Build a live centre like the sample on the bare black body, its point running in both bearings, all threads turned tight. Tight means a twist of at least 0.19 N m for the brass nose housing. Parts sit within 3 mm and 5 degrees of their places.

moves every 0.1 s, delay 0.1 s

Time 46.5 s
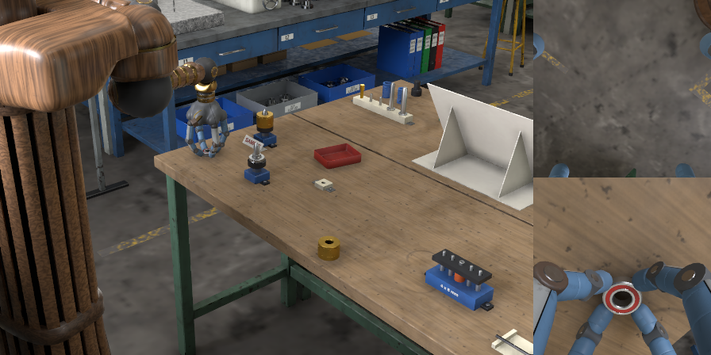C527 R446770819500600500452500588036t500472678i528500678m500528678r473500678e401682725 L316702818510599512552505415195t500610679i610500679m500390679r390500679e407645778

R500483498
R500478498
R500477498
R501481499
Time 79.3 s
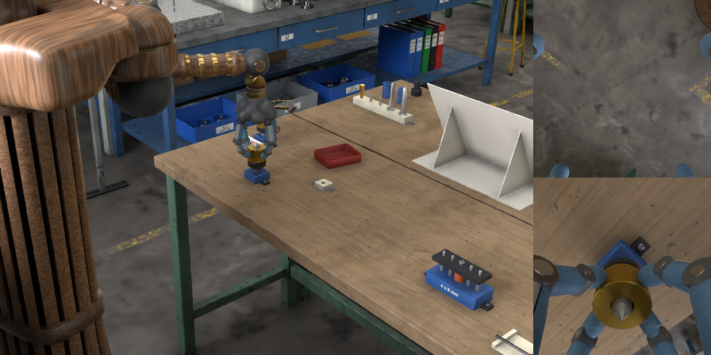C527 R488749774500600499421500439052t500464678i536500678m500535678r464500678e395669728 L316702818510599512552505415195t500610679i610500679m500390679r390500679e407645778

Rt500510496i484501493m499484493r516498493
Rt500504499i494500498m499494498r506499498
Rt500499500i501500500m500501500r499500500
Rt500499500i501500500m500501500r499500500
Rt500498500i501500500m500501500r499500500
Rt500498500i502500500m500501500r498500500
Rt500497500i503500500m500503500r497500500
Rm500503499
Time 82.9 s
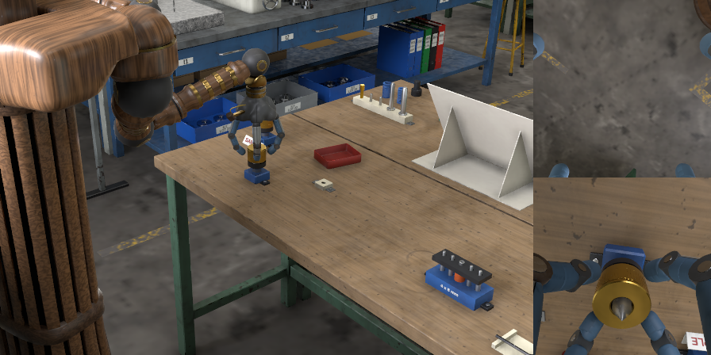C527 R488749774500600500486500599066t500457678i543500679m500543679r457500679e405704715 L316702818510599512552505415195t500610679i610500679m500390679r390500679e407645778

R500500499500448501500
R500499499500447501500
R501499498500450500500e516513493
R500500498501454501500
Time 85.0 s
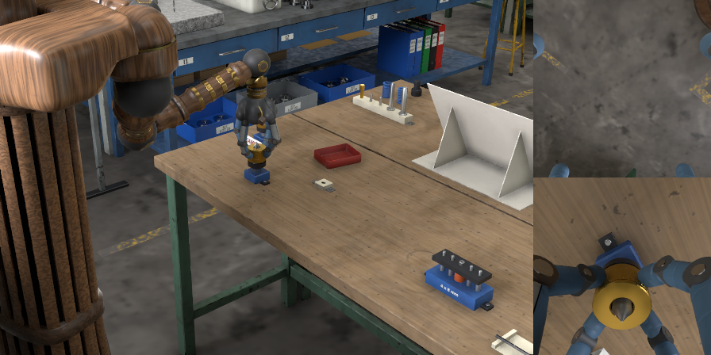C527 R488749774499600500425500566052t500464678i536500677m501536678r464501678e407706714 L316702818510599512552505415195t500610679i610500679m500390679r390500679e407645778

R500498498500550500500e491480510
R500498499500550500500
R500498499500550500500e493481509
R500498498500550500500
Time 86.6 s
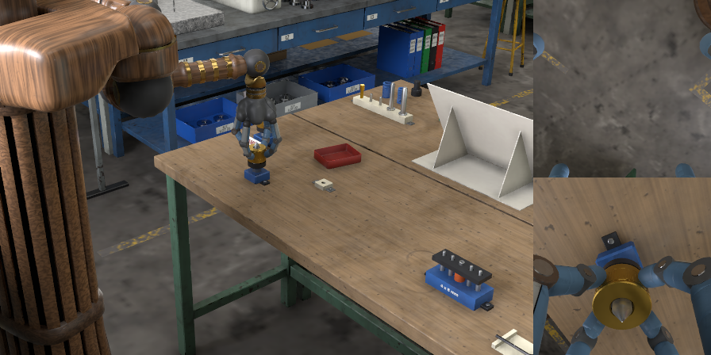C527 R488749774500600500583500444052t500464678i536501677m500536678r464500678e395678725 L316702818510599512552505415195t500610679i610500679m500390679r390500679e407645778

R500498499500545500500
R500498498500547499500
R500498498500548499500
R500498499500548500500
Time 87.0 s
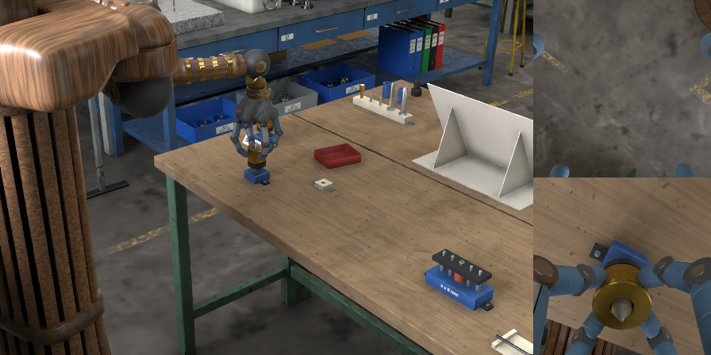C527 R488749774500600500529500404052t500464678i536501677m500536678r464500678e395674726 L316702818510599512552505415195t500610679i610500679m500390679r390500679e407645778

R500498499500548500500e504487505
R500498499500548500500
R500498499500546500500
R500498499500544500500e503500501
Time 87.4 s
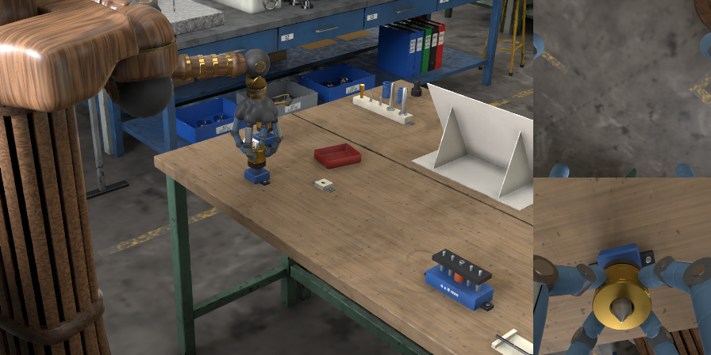C527 R488749774500600500457500410052t500464678i536501677m500536678r464500678e395669728 L316702818510599512552505415195t500610679i610500679m500390679r390500679e407645778

R500498499500533500500
R500498499500516500500
hold
hold
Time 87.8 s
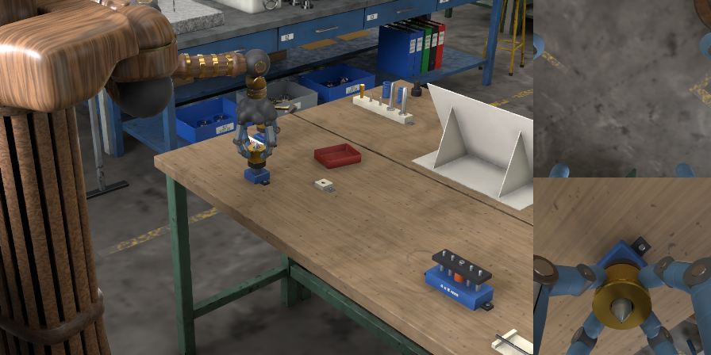C527 R488749774500600500421500439052t500464678i536501677m500536678r464500678e395669728 L316702818510599512552505415195t500610679i610500679m500390679r390500679e407645778

Rt500508496i487500495m499486494r515500494
Rt500503499i495500498m500495498r505500498
Rt500499500i501500500m500501500r499500500
Rt500499500i501500500m500501500r499500500
Rt500498500i501500500m500501500r498500500
Rt500498500i502500500m500502500r498500500
Rt500497500i502500500m500503500r497500500
Rt500498500
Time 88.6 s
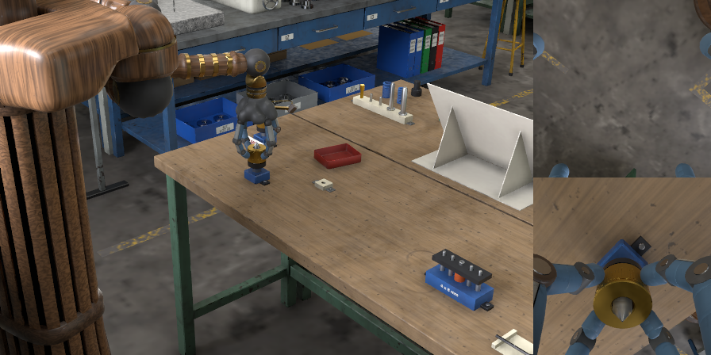C527 R488749774500600500421500439058t500461678i539501678m501539679r461500678e395669728 L316702818510599512552505415195t500610679i610500679m500390679r390500679e407645778

Ri501500500m500502500r498500500
Rt500498500i502500500m500502500r498500500
R500500498500497500500r498500500
R500499498500484500500i502499500
R500499498500470500500
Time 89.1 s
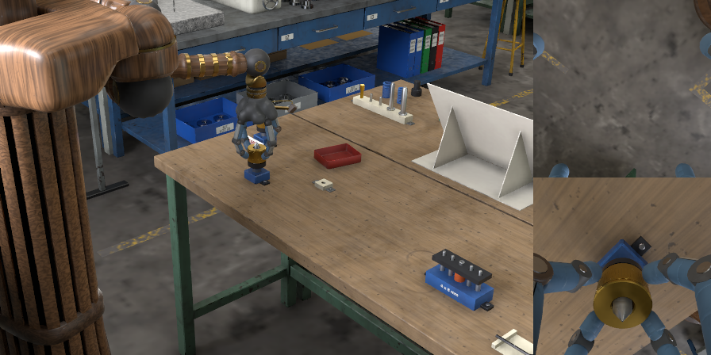C527 R488749774500600500422499438065t500458678i541501678m501542679r458500678e395669728 L316702818510599512552505415195t500610679i610500679m500390679r390500679e407645778

R500499498500460500500e503508499
R500499499500455500500i501500500
R501499499501453500500
R501500498501452500500e504511498
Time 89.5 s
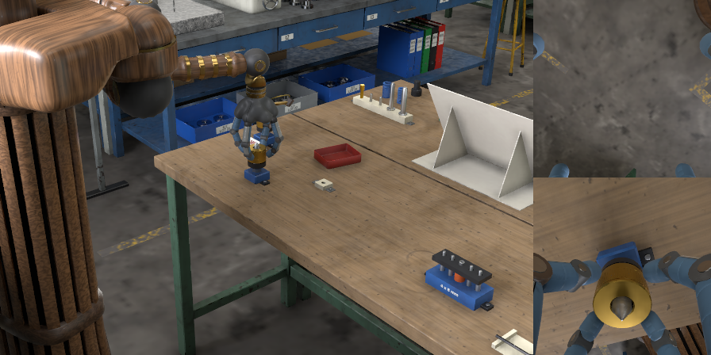C527 R488749774500600499467499406065t500457678i543500678m501543679r457500678e395672727 L316702818510599512552505415195t500610679i610500679m500390679r390500679e407645778

R500500498500452500500m499501500
R500500498500453500500
R500499499500453500500
R500499499500452501500e506511498
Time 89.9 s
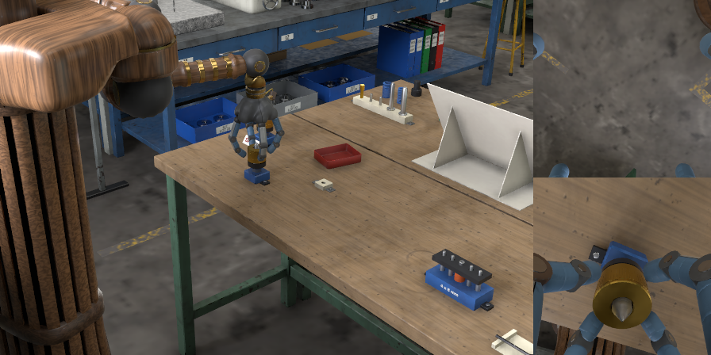C527 R488749774501600500538499407066t500457678i543500678m500543679r457500678e395678725 L316702818510599512552505415195t500610679i610500679m500390679r390500679e407645778

R501499498500452501500
R501500498500452500500
R500500498500451500500e506514496
R500500499500450501500
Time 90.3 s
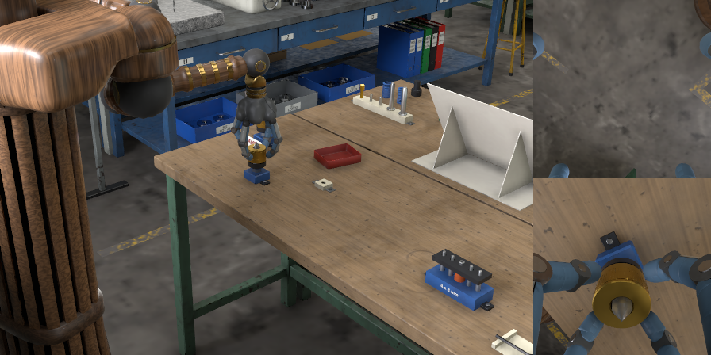C527 R488749774501600500590499456066t500457678i543500678m500543679r457500678e396684723 L316702818510599512552505415195t500610679i610500679m500390679r390500679e407645778

R501499499500450501500
R501500498500450500500e508514496
R500499498501450500500
R499499499501450501500
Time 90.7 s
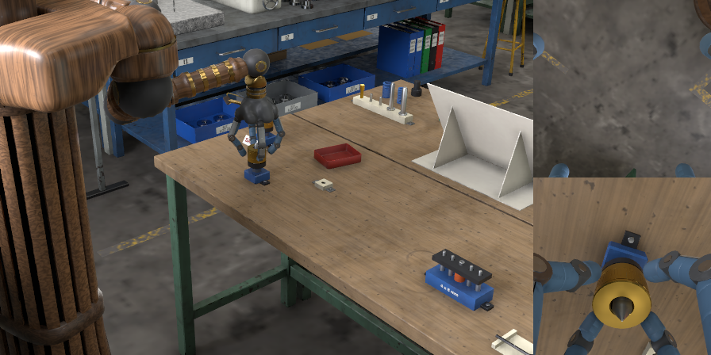C527 R488749774500600500595500530066t500457678i543500678m500543679r457500678e399691721 L316702818510599512552505415195t500610679i610500679m500390679r390500679e407645778

R500500498500451501500
R501499499500451500500e511515495
R501499499500450500500
R500499498500450500500
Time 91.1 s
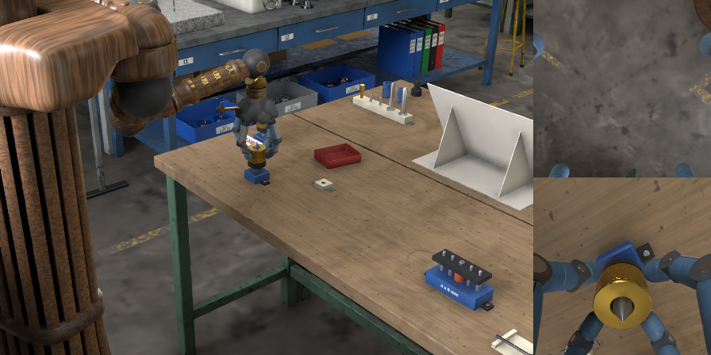C527 R488749774500600500548500587066t500457678i543500678m500543679r457500678e402698718 L316702818510599512552505415195t500610679i610500679m500390679r390500679e407645778

R500500498500450500500e513515493
R500500499500450501500
R500499499500449501500
R500500498500448500500e515516493
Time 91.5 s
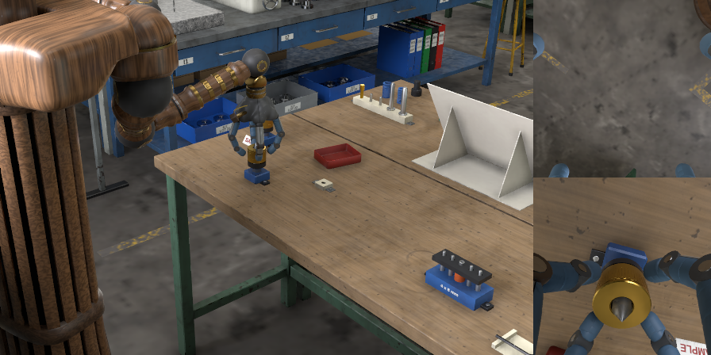C527 R488749774500600500474500597066t500457678i543500678m500543679r457500678e407706714 L316702818510599512552505415195t500610679i610500679m500390679r390500679e407645778

R500500498501448500500
R501499499501451501500e516513493
R501499498500455501500
R500500498500468500500
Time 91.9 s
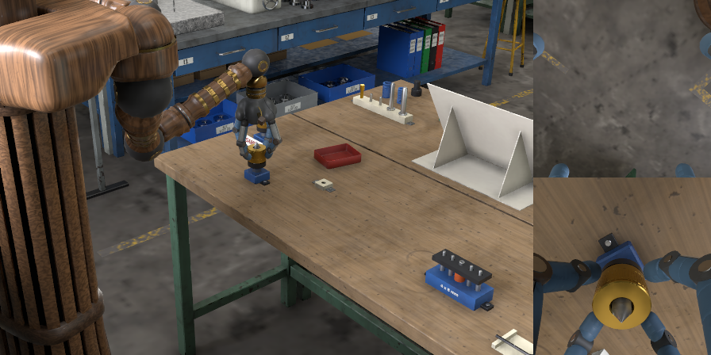C527 R488749774500600500414500551066t500457678i543500678m500543679r457500678e413713710 L316702818510599512552505415195t500610679i610500679m500390679r390500679e407645778

R500500498501486500500
hold
R500499499
hold
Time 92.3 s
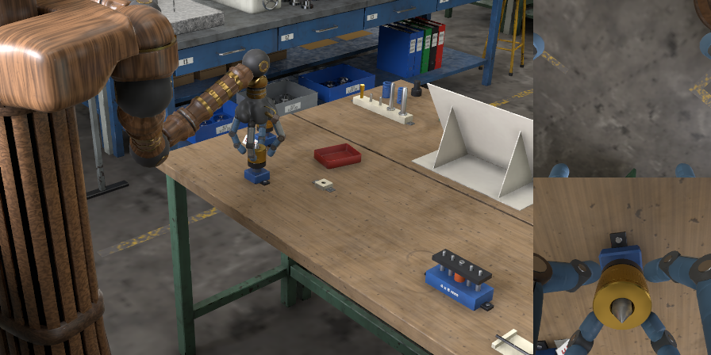C527 R488749774500600500403500524066t500457678i543500678m500543679r457500678e416716708 L316702818510599512552505415195t500610679i610500679m500390679r390500679e407645778

hold
Rt500502500i498500500m500497500r502500500
Rt500507500i493500500m500491500r508500500
Rt500510501i490500501m500489500r510500500
Rt500501500i497500499m500497499r503500499
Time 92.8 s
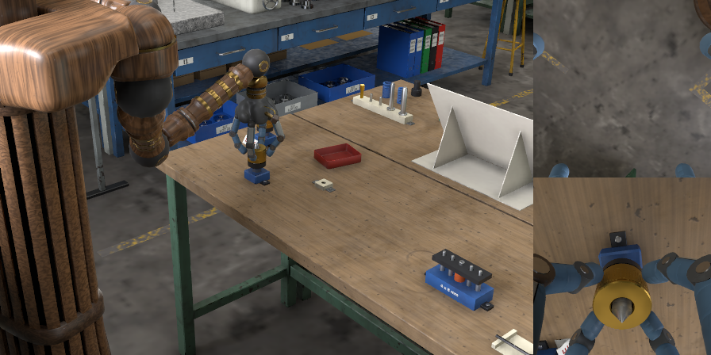C527 R488749774500600500403500524057t500462678i539500678m500538679r461500679e416716708 L316702818510599512552505415195t500610679i610500679m500390679r390500679e407645778

Rt500505497i492500496m500491495r509500496
Rt500511494i484500492m500483491r517500492
R500499499500504500500t500513495i482500493m500481492r519500492e496492506
R501498499500517500500i483500493e484479514
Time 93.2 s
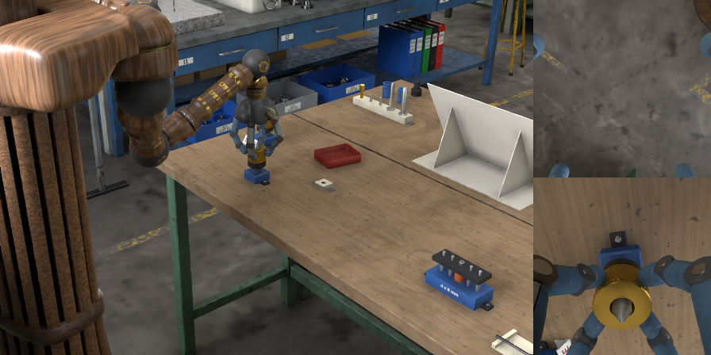C527 R488749774500600500403500525053t500464678i536500677m500536678r464500678e416716708 L316702818510599512552505415195t500610679i610500679m500390679r390500679e407645778

R500498498500532500500t500511495e476469520
R500498498500543500500r517499493e479470518
R500498499500549500500
R500498498499551500500e490480510
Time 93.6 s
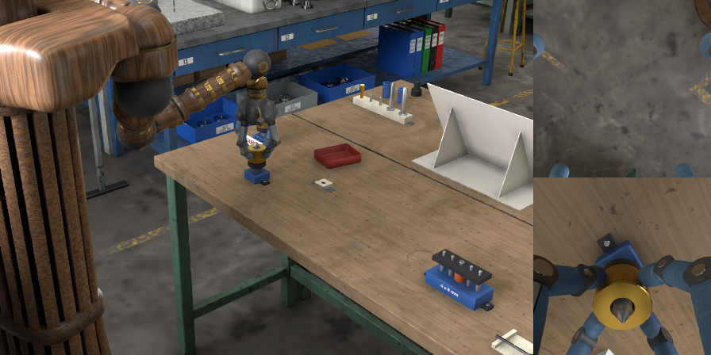C527 R488749774499600500428499569052t500464678i536500677m500536678r464500678e407706714 L316702818510599512552505415195t500610679i610500679m500390679r390500679e407645778

R500498498499551500500
R500498498500550500500e492481510
R500498498500550499500
R500498499500550500500e494481509
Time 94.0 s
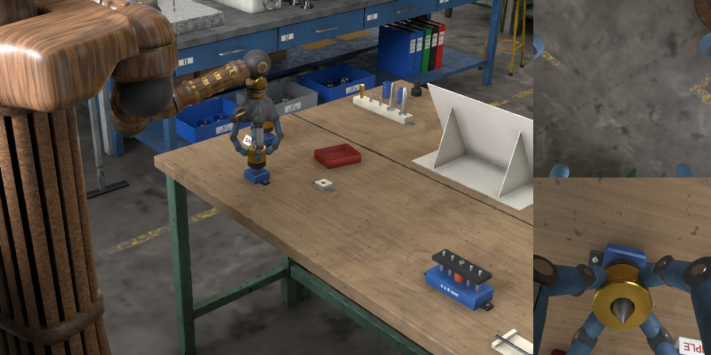C527 R488749774499600501497499600052t500464677i536500677m500536678r464500678e402698718 L316702818510599512552505415195t500610679i610500679m500390679r390500679e407645778

R500498499500550500500
R500498499500550500500
R500498499500550500500e497481508
R500498499500550500500
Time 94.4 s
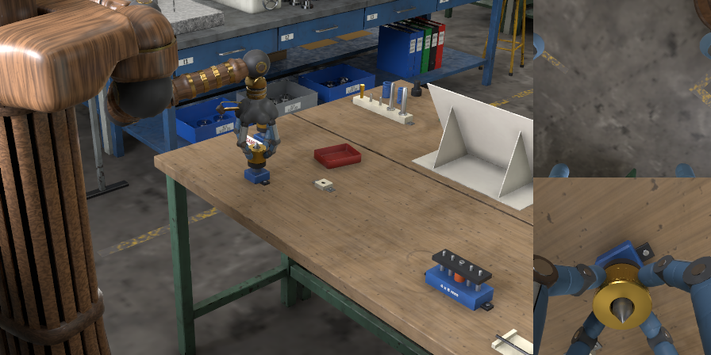C527 R488749774500600500567500575052t500464678i536500677m500536678r464500678e399691721 L316702818510599512552505415195t500610679i610500679m500390679r390500679e407645778

R500498499500550500500
R500498499500549500500e498483507
R500498499500548500500
R500498499500548500500
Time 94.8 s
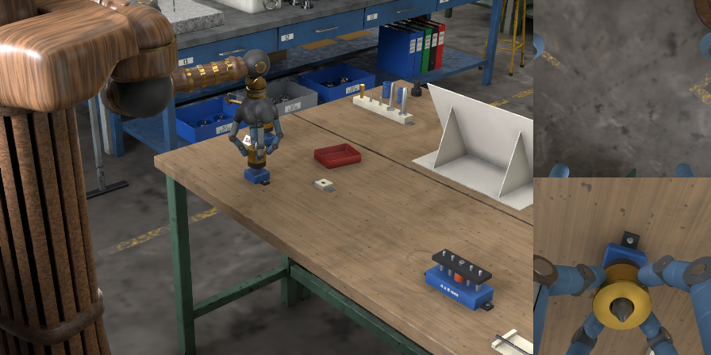C527 R488749774500600500600500509052t500464678i536500677m500536678r464500678e396684723 L316702818510599512552505415195t500610679i610500679m500390679r390500679e407645778

R500498499500548500500e500485505
R500498499500547500500
R500498499500545500500
R500498499500544499500
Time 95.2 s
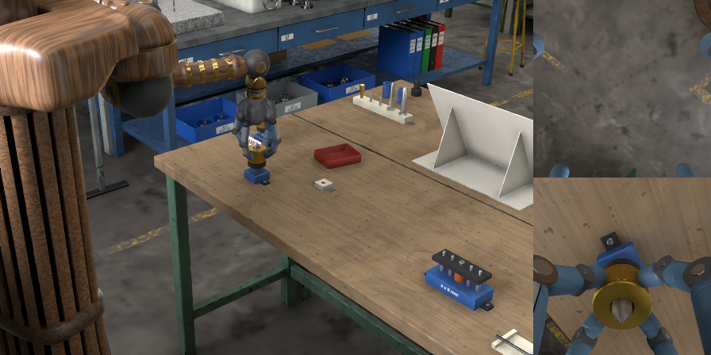C527 R488749774500600499581500441052t500464678i536500677m500536678r464500678e395678725 L316702818510599512552505415195t500610679i610500679m500390679r390500679e407645778

R500498499501545499500
R500498499501547500500
R500498499500548500500
R500498499500548500500
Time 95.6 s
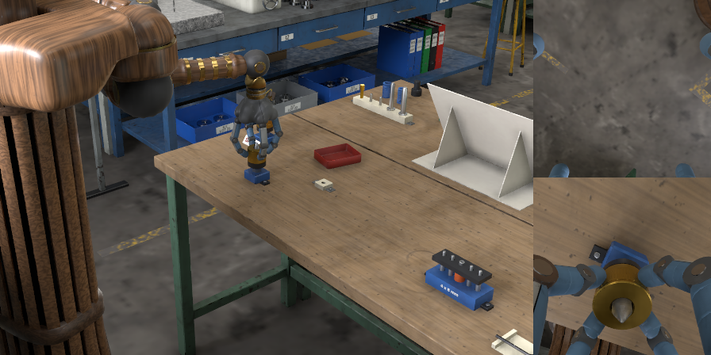C527 R488749774500600500525500403052t500464677i536500677m500536678r464500678e395674726 L316702818510599512552505415195t500610679i610500679m500390679r390500679e407645778

R500498499500547500500
R500498499500547500500e503489504
R500498499500547499500
R501498499500545499500
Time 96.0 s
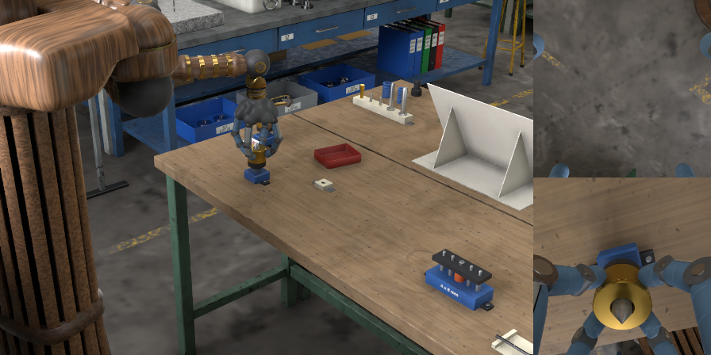C527 R488750774500600499455499411052t500464677i536500677m500536678r464500678e395670727 L316702818510599512552505415195t500610679i610500679m500390679r390500679e407645778

R501498498500538500500e503500501
R500498498501521500500
hold
hold
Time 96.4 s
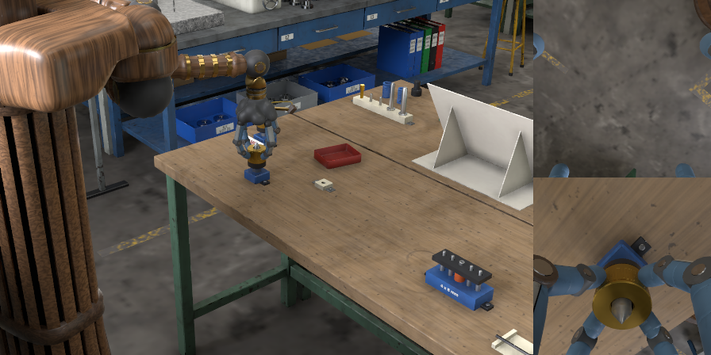C527 R488750774500600500421500439052t500464677i536500677m500536678r464500678e395669728 L316702818510599512552505415195t500610679i610500679m500390679r390500679e407645778

R501498499500500500500t500512495m499483492r518499492
hold
Rt500508497i489500496m499488495r512499495
Rt500502499i497500499m500497499r503500499
Rt500499500i501500500m500501500r499500500
Rt500498500i501500500r499500500
Rt500498500i502499500m500501500r498500500
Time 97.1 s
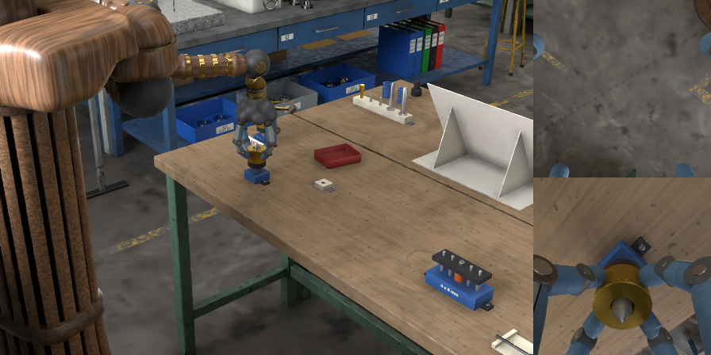C527 R488749774500600500421500439055t500463678i537500678m499538678r463500678e395669728 L316702818510599512552505415195t500610679i610500679m500390679r390500679e407645778

R500499498t500497500i502499500m500501500r498500500
Rt500498500m500502500
hold
Rt500499500i502500500m500503500r498500500
Rt500498500r497500500
R500499499500495500500t500498501i503500500
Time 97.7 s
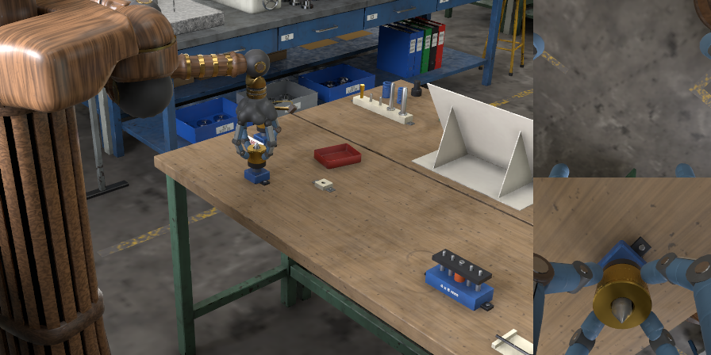C527 R488749774500600500421500439062t500459678i541499678m499541679r460500678e395669728 L316702818510599512552505415195t500610679i610500679m500390679r390500679e407645778

R500499499500482500500t500498501i502501501m500501500r498500500
R500499498500468500500
R500500498500459500500e504509499
R500500499500454500500m501501500
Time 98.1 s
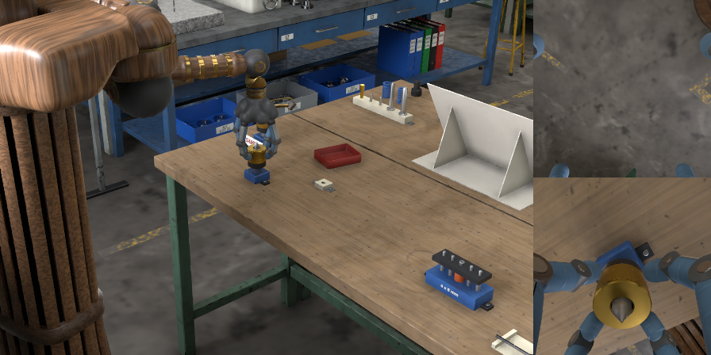C527 R488749774500600500446500416066t500457679i543500679m499542679r457500678e395671727 L316702818510599512552505415195t500610679i610500679m500390679r390500679e407645778

R500499499500453500500
R500499498500453500500e504511498
R500499498500453500500
R501499498500453501500
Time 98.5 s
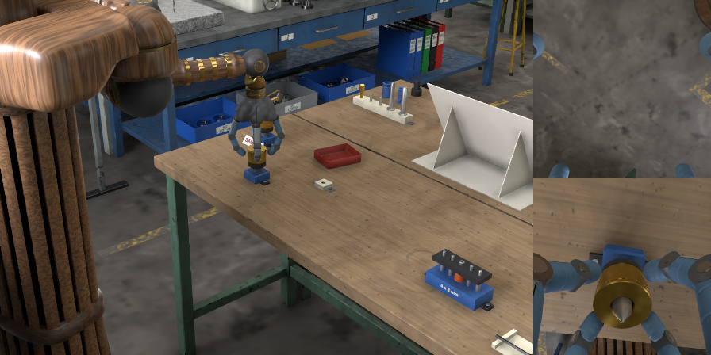C527 R488749774501600499514499401066t500457679i543500679m500543679r457500678e395676726 L316702818510599512552505415195t500610679i610500679m500390679r390500679e407645778

R501500498500452501500e506511498
R501500499501451500500
R500499499501451500500
R500499498500451500500
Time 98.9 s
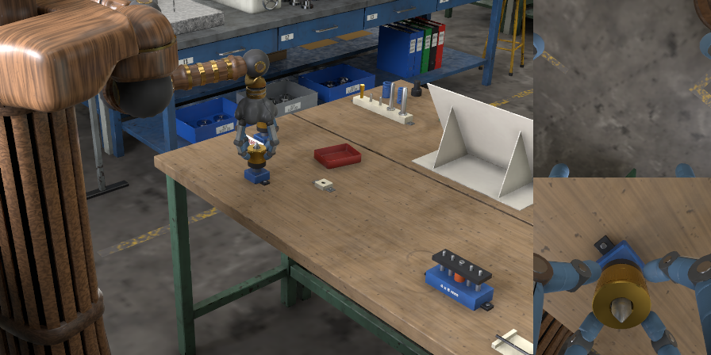C527 R488749774501600500577500436066t500457679i543500679m500543679r457500678e396681724 L316702818510599512552505415195t500610679i610500679m500390679r390500679e407645778

R500499498500451500500e508514497
R500500498500450501500
R500500499500450501500
R501500499500451500500e509514496
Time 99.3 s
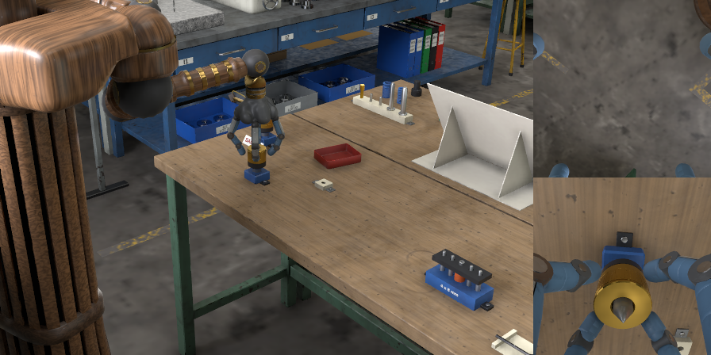C527 R488749774500600500600500506066t500457679i543500679m500543679r457500678e397688722 L316702818510599512552505415195t500610679i610500679m500390679r390500679e407645778

R501500498500451500500
R500499498500451500500
R500499498500451500500e511515495
R500499499500450501500
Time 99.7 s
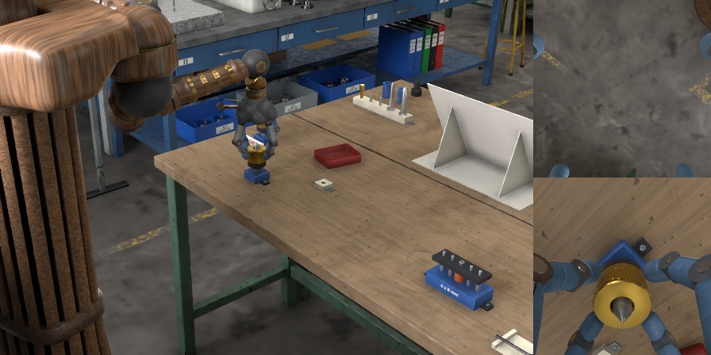C527 R488749774501600500569500573066t500457679i543500679m500543679r457500678e400696719 L316702818510599512552505415195t500610679i610500679m500390679r390500679e407645778

R500500499500450501500
R501500498500450500500e513516494
R500500498500449500500
R500499498500448500500e514515493
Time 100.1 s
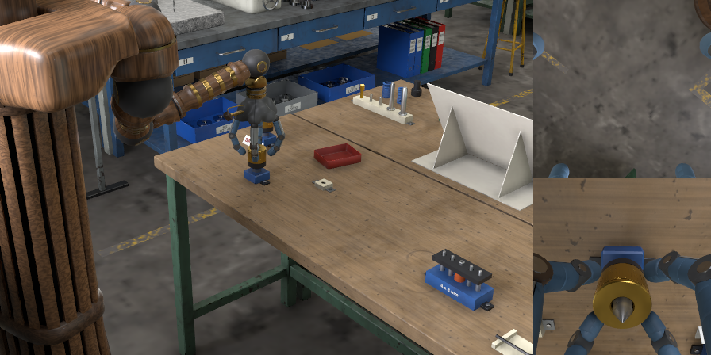C527 R488749774500600500499500600066t500457679i543500679m500543679r457500678e405703716 L316702818510599512552505415195t500610679i610500679m500390679r390500679e407645778

R501499499501448501500
R500499499501448501500
R500500498500449500500e514512494
R500500498500453500500e501498503
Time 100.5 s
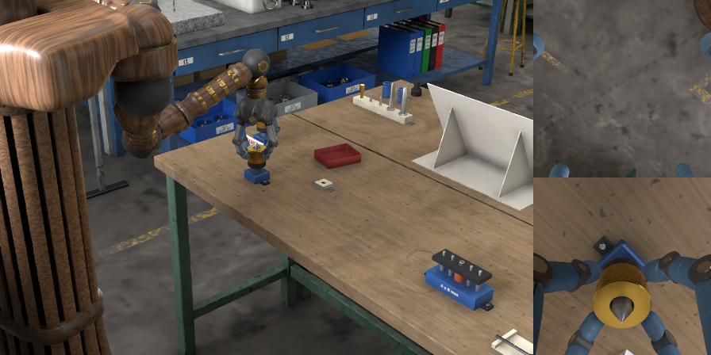C527 R488749774500600500428500570066t500457679i543500679m500543679r457500678e411711711 L316702818510599512552505415195t500610679i610500679m500390679r390500679e407645778

R500499499500460501500e491486509
R499499499500476500500e493487508
hold
R501499498500499500500
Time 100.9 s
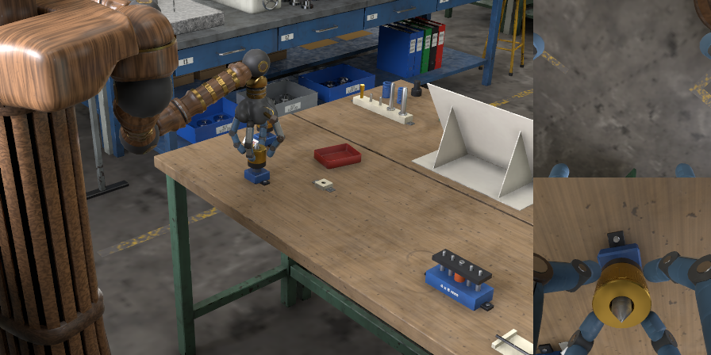C527 R488749774500600500404500529066t500457679i543500679m500543679r457500678e409709713 L316702818510599512552505415195t500610679i610500679m500390679r390500679e407645778

hold
hold
Rt500502500i497500500m500498500r502500500
Rt500508500i491500500m500492500r507500500
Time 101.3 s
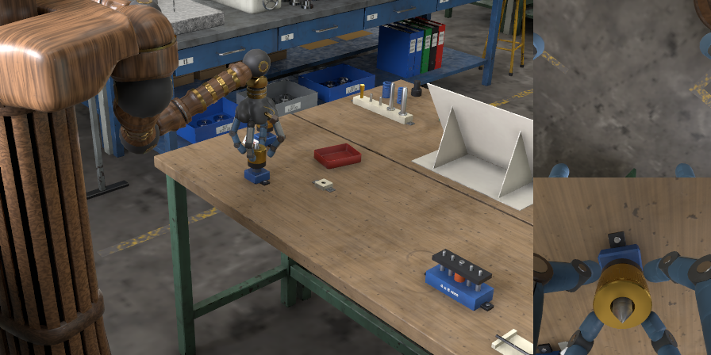C527 R488749774500600500404500528066t500457679i543500679m500543679r457500678e409708713 L316702818510599512552505415195t500610679i610500679m500390679r390500679e407645778

Rt500502500i498500499m500499500r501500500
Rt500504498i493500497m500493498r507500498
Rt500509496i486500494m500486495r514500495
Rt500515495i479500492m500479492r521500492
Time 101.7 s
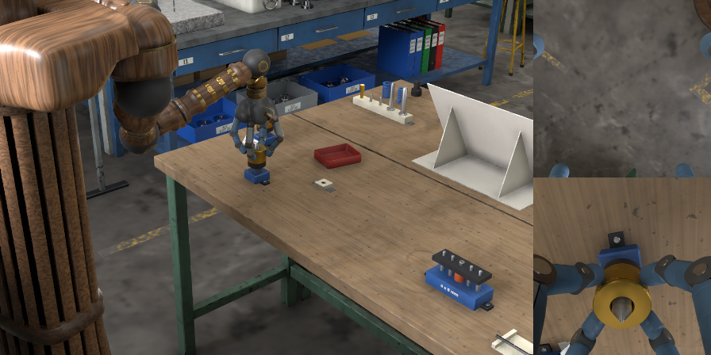C527 R488749774500600499404500528055t500462678i537500678m500537678r463500678e409708713 L316702818510599512552505415195t500610679i610500679m500390679r390500679e407645778

R500499498500503500500t500513495
R500499499500515500500e489481511
R500499499501530500500e479464519
R500499499500541499500r518499492e482467516
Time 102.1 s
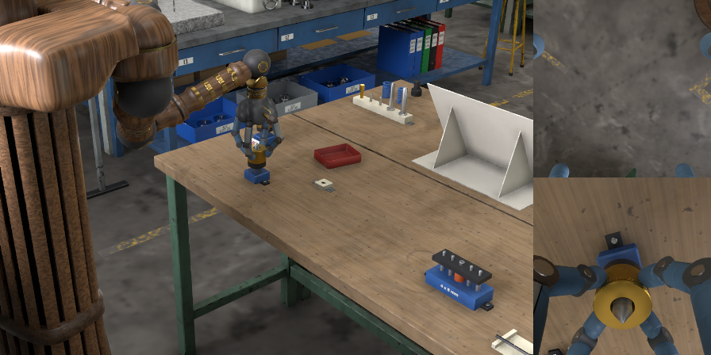C527 R488749774499600500410499543052t500464678i536500678m501536678r464501678e407705715 L316702818510599512552505415195t500610679i610500679m500390679r390500679e407645778

R500499499500547499500
R500499499500549500500e493481509
R500499499500549500500
R500499499500549500500e496482508
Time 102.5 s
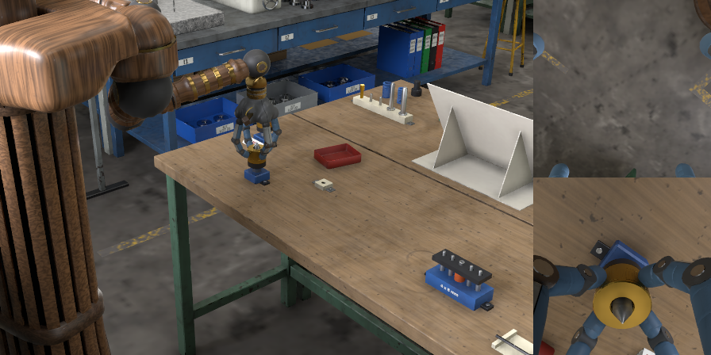C527 R488749774499600500459499591052t500464678i536500678m500536678r464500678e400694720 L316702818510599512552505415195t500610679i610500679m500390679r390500679e407645778

R500499499500550500500
R500499499500550500500e497482507
R500499499500549499500
R500499499500549500500e498484506
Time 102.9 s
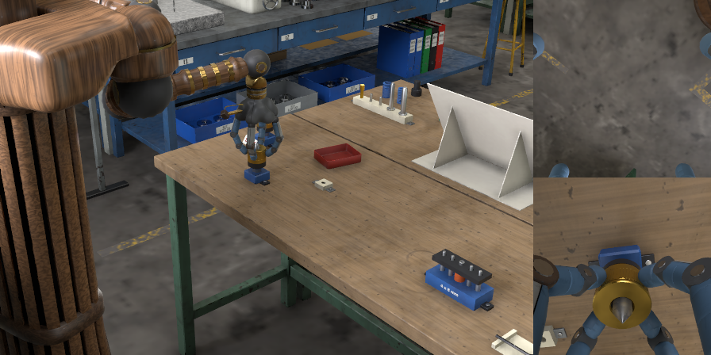C527 R488749774500600500533500595052t500464678i536500678m500536678r464500678e397687722 L316702818510599512552505415195t500610679i610500679m500390679r390500679e407645778

R500499498500549500500
R500499498500550500500e500485506
R500499499500550500500
R500499499500548500500
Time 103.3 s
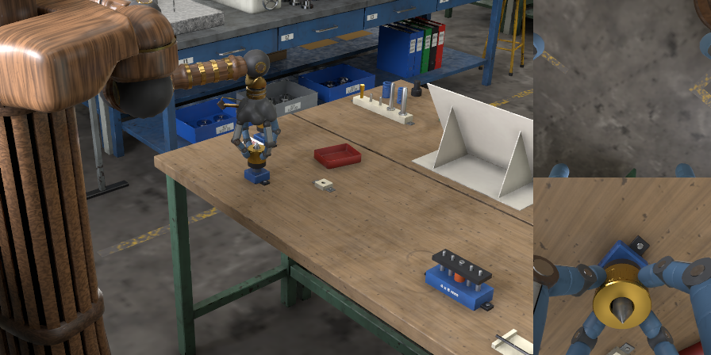C527 R488749774500600500588500547052t500464678i536500678m500536678r464500678e396680725 L316702818510599512552505415195t500610679i610500679m500390679r390500679e407645778

R500499498500545500500
R500499498500544500500
R500499499500545500500
R500499499500546500500
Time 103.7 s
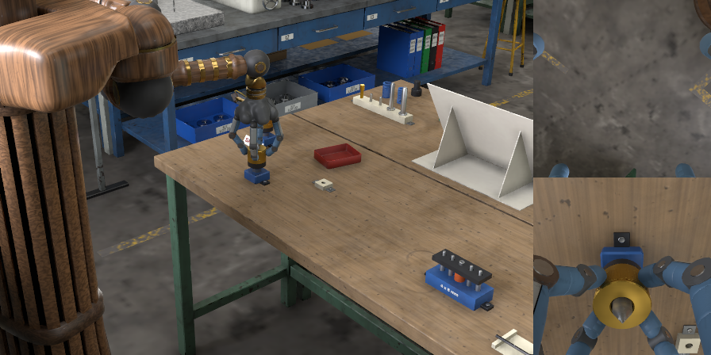C527 R488749774500600500598500480052t500464678i536500678m500536678r464500678e395676726 L316702818510599512552505415195t500610679i610500679m500390679r390500679e407645778

R500499498500547500500
R500499498500547500500e503489504
R500499499500547500500
R500499499500547500500
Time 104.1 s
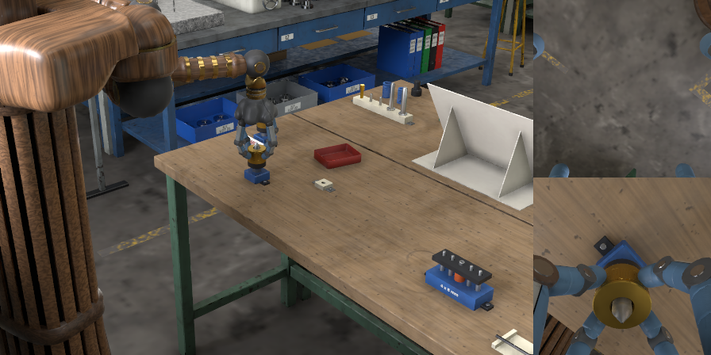C527 R488749774500600500561500421052t500464678i536500678m500536678r464500678e395672727 L316702818510599512552505415195t500610679i610500679m500390679r390500679e407645778

R500499499500547500500
R500499499500545500500e504505500
R500499498500544500500
R500499498500545500500i480499491
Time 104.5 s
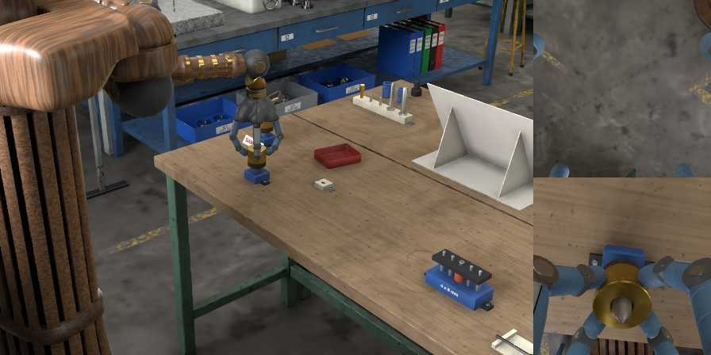C527 R488750774500600500496500400052t500464678i536500678m500536678r464500678e395670727 L316702818510599512552505415195t500610679i610500679m500390679r390500679e407645778

R500499499500546500500
R500499499500545500500
R500499498500542500500i480502491m498482492e505500502
R500499498500528500500m496482492r517496492
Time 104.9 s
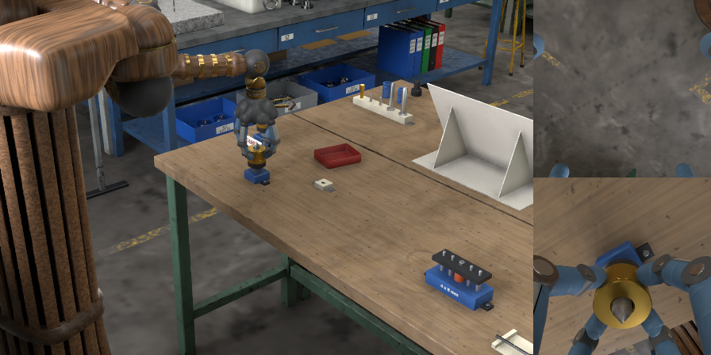C527 R488750774500600499440500420052t500464678i536498678m503536678r464503677e395669728 L316702818510599512552505415195t500610679i610500679m500390679r390500679e407645778

R500499499500512500500i480507491m492483492r518492492
Ri481511492m489483493r517489493
Ri481512491r517488493
Ri481513491m488483492r517487493
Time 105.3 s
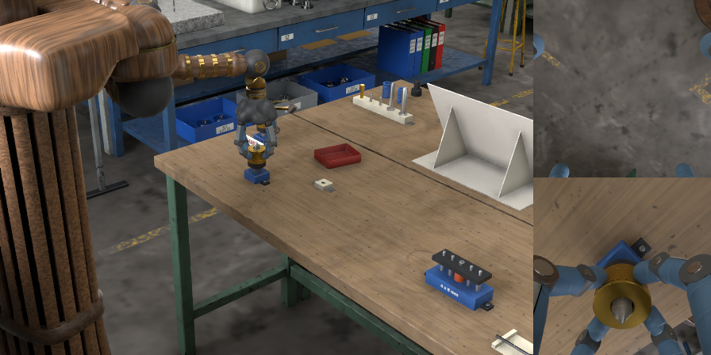C527 R488750774500600499423500436051t500464678i535494678m506535677r465506677e395669728 L316702818510599512552505415195t500610679i610500679m500390679r390500679e407645778

Ri481514491m487483492r517487492
Rt500507497i488508495m493489496r511493496
Rt500501499i498500499m500498499r502500499
Rt500499500i501498500m501501500r499501500
Rt500499500i501499500m501501500r499501500
